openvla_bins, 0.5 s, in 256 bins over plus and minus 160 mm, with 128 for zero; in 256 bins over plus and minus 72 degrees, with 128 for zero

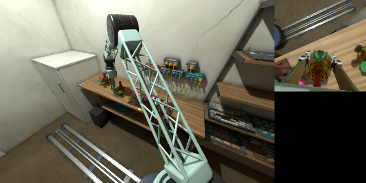R -272 -29 1037, -3 82 57, -50 -51 70, 56. Base. Head -20 37. Camera 682, 0 -80 -60

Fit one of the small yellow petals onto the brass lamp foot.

134 82 95 128 128 127 82 128 128 128 128 128
